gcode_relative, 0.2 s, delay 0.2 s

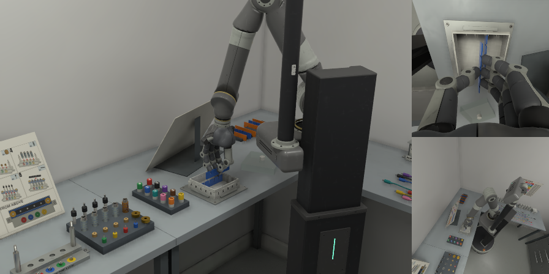R 235 287 93, 10 5 -99, 87 48 11, 0, tips 0 -11 175, 30 9 178, 0 9 178, -30 9 178. Camera -1583 871 976, 89 -26 -37, -28 -96 1

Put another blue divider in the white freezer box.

G91 G1 X-0.9 Y0.7 Z-4.2
